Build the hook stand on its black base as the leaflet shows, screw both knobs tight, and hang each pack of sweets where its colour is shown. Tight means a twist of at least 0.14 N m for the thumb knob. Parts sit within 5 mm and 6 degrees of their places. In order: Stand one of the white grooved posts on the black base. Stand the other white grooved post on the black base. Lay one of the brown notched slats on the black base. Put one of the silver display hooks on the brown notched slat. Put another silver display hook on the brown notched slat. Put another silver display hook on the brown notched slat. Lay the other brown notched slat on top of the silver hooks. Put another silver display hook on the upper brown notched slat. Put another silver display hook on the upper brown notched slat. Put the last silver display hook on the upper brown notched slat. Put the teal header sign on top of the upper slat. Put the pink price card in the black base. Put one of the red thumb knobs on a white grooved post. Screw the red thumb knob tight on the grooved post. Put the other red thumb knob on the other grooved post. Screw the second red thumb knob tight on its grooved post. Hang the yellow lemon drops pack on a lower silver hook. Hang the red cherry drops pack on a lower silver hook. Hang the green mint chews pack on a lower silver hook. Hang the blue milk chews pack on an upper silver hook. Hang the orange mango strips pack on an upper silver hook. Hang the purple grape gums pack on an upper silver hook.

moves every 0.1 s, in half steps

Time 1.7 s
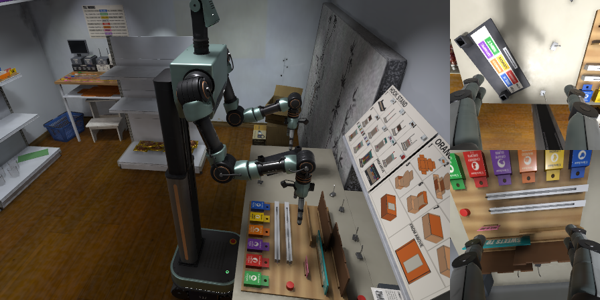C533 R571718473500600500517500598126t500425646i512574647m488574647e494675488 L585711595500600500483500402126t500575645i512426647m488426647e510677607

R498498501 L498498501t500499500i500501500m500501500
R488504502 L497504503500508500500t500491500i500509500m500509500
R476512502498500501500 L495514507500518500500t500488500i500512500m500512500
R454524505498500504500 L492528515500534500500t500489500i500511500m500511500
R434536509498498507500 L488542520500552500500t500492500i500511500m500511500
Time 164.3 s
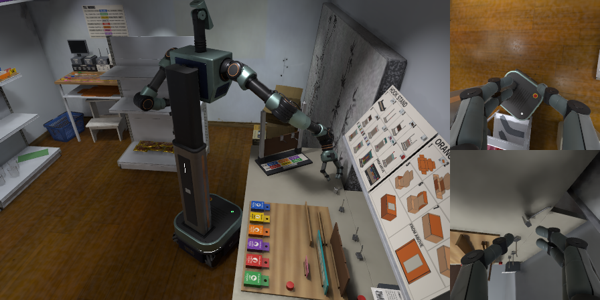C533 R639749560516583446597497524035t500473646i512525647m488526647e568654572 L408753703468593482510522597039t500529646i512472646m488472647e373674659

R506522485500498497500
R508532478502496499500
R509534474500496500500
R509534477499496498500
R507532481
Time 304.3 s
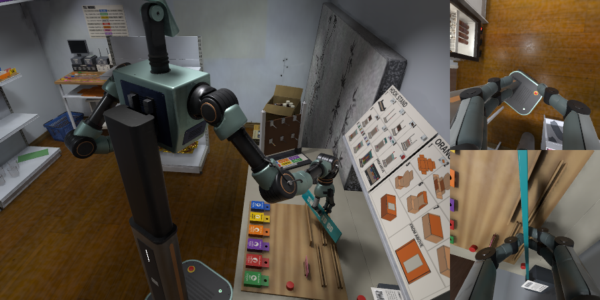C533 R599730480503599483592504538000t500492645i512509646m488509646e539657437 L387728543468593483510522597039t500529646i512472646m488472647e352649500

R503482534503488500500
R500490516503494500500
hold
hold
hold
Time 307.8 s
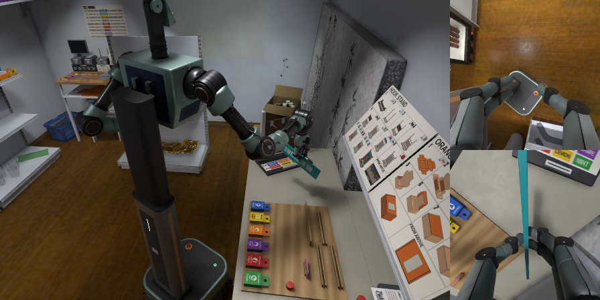C533 R591714562506600503574493567000t500492645i512509646m488509646e532662504 L378728587468593482510522597039t500529646i512472646m488472647e343649544

R503436600510472494500
R503430597509472492500
R502428592509474492500
R502426590508474491500
R504422591504470489500
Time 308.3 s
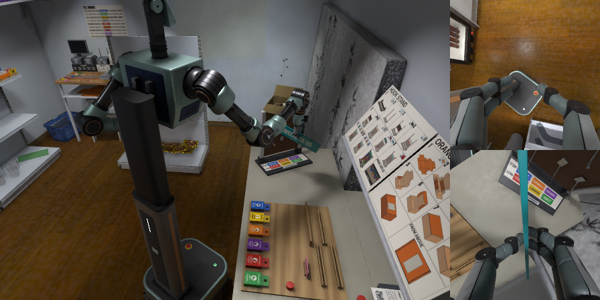C533 R593696588511598514554482582000t500492645i512509646m488509646e533659525 L378728587468593482510522597039t500529646i512472646m488472647e343649544

R503422587500470487500
R500416589498468486500
R493420585496464485500
R489422586493460485500
R481426589489452483500
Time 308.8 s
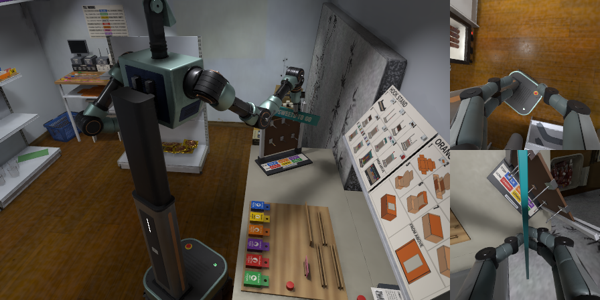C533 R593675612518597515522481596000t500492645i512509646m488509646e533648549 L378728587468593482510522597039t500529646i512472646m488472647e343649544

R472434591486446480500
R461450588483442480500
R455464580482442481500
R459478563486450486500
R468488543491464489500
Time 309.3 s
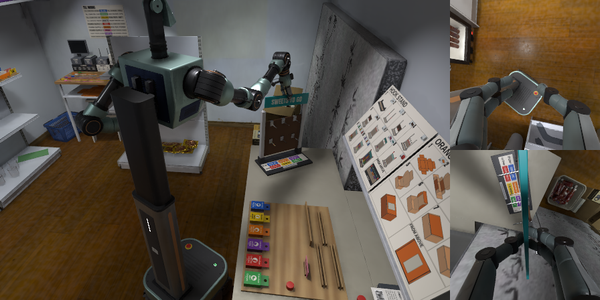C533 R584664635526596512471496596000t500492645i512509646m488509646e525635567 L378728587468593482510522597039t500529646i512472646m488472647e343649543

R483494520495480494500
R492496506499490498500
hold
Rt500527484m500475487
hold
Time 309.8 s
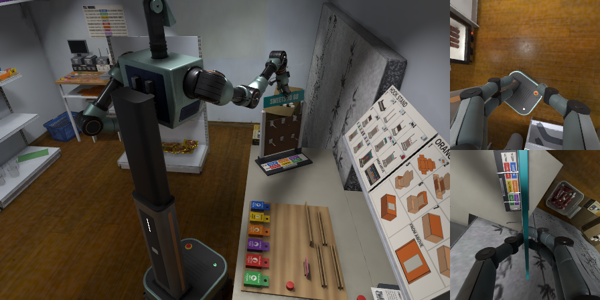C533 R582663638527595513462499592000t500492645i512509646m488509646e523634569 L378728587468593482510522597039t500529646i512472646m488472647e343649544

hold
hold
hold
R500498494
hold
R499498496
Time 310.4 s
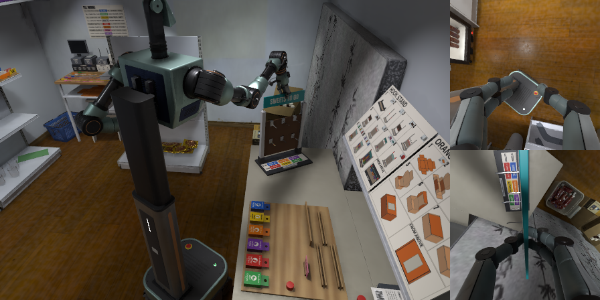C533 R582663637527595513462498593000t500492645i512509646m488508646e523634568 L378728587468593482510522597039t500529646i512472646m488472647e343649544

hold
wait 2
R499502496
R502506496503500500500
R502508496504500499500
R503508497506498500500
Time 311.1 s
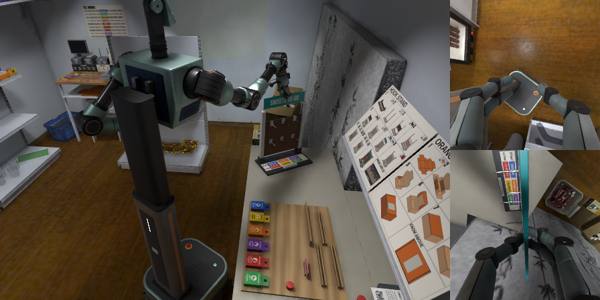C533 R582665637527595515462497592000t500492645i512509646m488508646e523636568 L378728587468593482510522597039t500529646i512472646m488472647e343649544

R502508496
R502508496503500500500
R500508497503500500500
R500508497
R499508498
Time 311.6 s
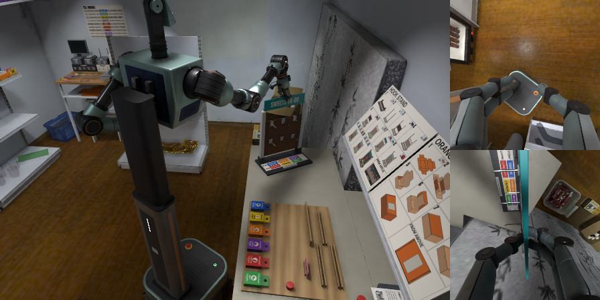C533 R583668637527595517461495592000t500492645i512509646m488508646e523638566 L378728587468593482510522597039t500529646i512472646m488472647e343649544

R497510497
R497510497
R499508498
R499508498
R499510496
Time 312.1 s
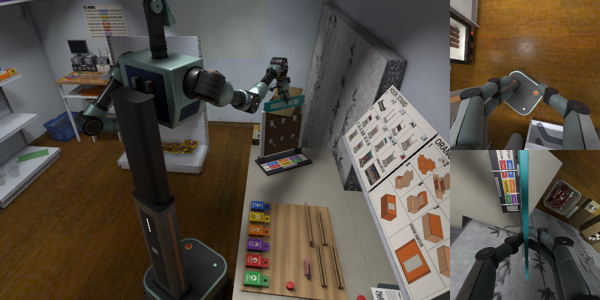C533 R583671637526595517461495592000t500492645i512509646m488508646e523639566 L378728587468593482510522597039t500529646i512472646m488472647e343649544

R499510496
R499508498
R499508498
hold
hold
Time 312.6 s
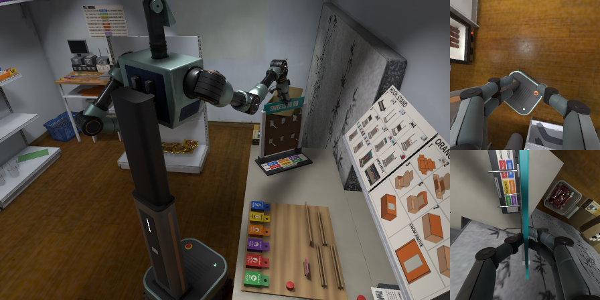C533 R583674637526595517461495592000t500492645i512509646m488508646e522640565 L378728587468593482510522597039t500529646i512472646m488472647e343649544

hold
R500500497
R500504497
R497508497
R497510497
R499508498
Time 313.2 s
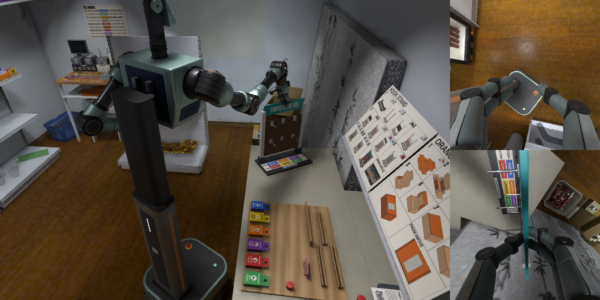C533 R583676637527595517461495592000t500492645i512509646m488508646e522640565 L378728587468593482510522597039t500529646i512472646m488472647e343649544

R499508498
R500510497
R500510497
R500510497
R499508498
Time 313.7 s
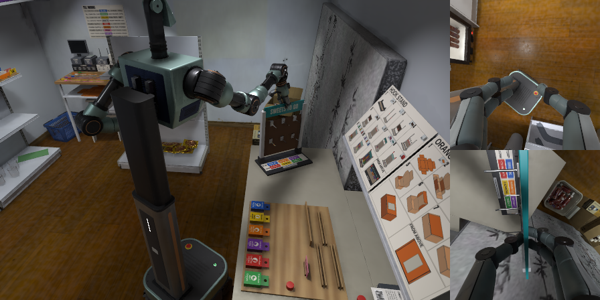C533 R583679637526595517461495592000t500492645i512509646m488508646e522641564 L378728587468593482510522597039t500529646i512472646m488472647e343649544

R497510497
R497508497
R499508498
R499508498
R500508497
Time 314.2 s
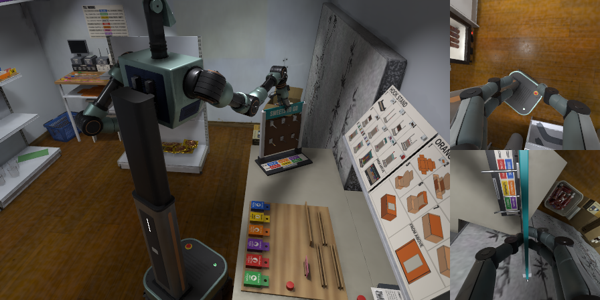C533 R583682637527595517461495592000t500492645i512509646m488508646e522642564 L378728587468593482510522597039t500529646i512472646m488472647e343649544

R500510497t500526484i500475486m500475486
R500510497
R499510498
R499508498
R499508498
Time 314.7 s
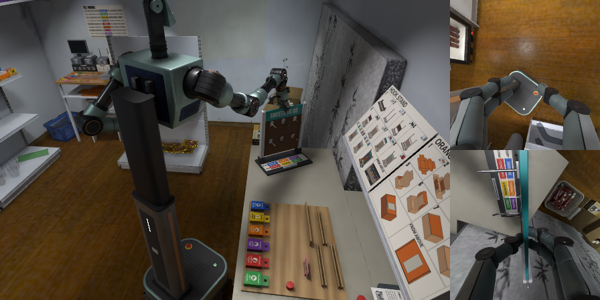C533 R583685637527595517461495592000t500492645i512508646m488508646e522642564 L378728587468593482510522597039t500529646i512472646m488472647e343649544

R497508497
R497504497500502500500
hold
hold
R499498498500500500500
hold
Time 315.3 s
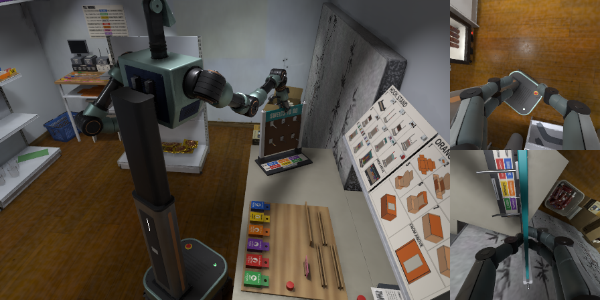C533 R583685638527595517462494592000t500492645i512508646m488508646e521642564 L378728587468593482510522597039t500529646i512472646m488472647e343649544

hold
R500498497
hold
R500500497t500515492i500486493m500485493
R500502497t500501500i500498500m500498500
R499504496t500499500i500501500m500501500
Rt500498500i500503500m500503500
R500504497t500497499i500504499m500504499
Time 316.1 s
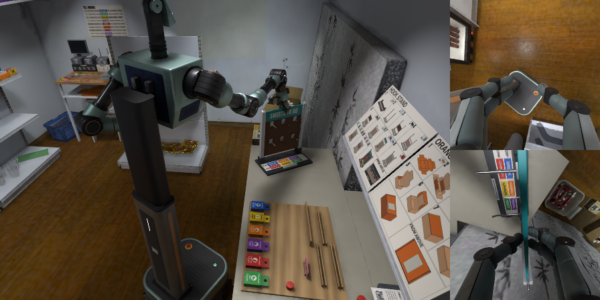C533 R583686637527595517462494592005t500489645i512511646m488511647e521642564 L378728587468593482510522597039t500529646i512472646m488472647e343649544

Rt500493500i500507500m500507500
Rt500489500i500510500m500510500
hold
Rt500495500m500505500
hold
hold
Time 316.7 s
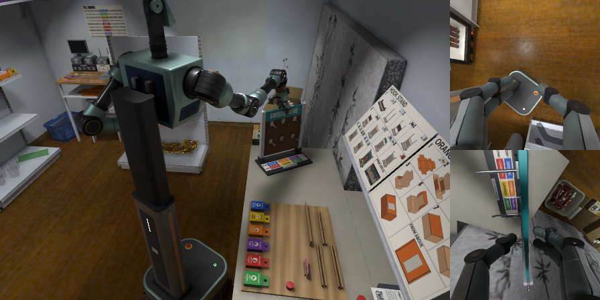C533 R583686637527595517462494592026t500478645i512521646m488521647e521643564 L378728587468593482510522597039t500529646i512472646m488472647e343649544

hold
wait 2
R499492498
R497480497
R497468497
R499458498
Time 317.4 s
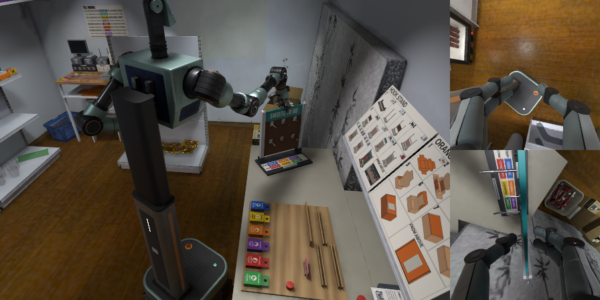C533 R583682637527595517462494592026t500478645i512521646m488521647e521642564 L378728587468593482510522597039t500529646i512472646m488472647e343649544

R500456497
R500462497
R500476497
R499488498
hold
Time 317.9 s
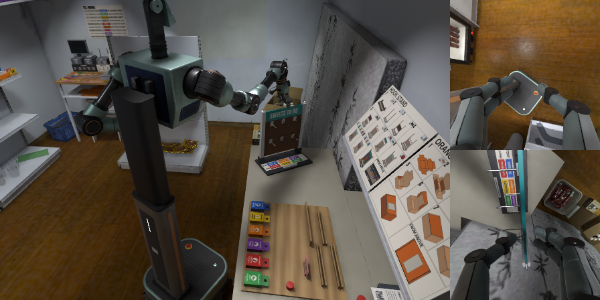C533 R583675637527595517462494592026t500478645i512521646m488521647e522640565 L378728587468593482510522597039t500529646i512472646m488472647e343649544

hold
hold
R508494485504510502500t500501500m500499500
R520490470510520505500t500507498i500496499m500495499
R530496449513532510500t500502500i500499500m500498500
R540506427515544511500t500507498i500494499m500494498
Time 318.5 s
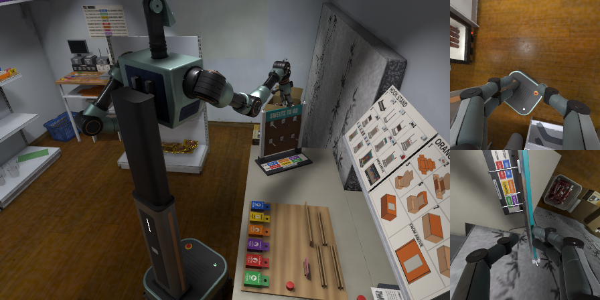C533 R587674632526595519475488596020t500482644i512519646m488518646e525643561 L378728587468593482510522597039t500529646i512472646m488472647e343649544

R540522411512548514500t500498501i500500501m500501500
R535538399509548514500
R527552399503544513500
R520558402498540513500m500501501
R514560405493536511500
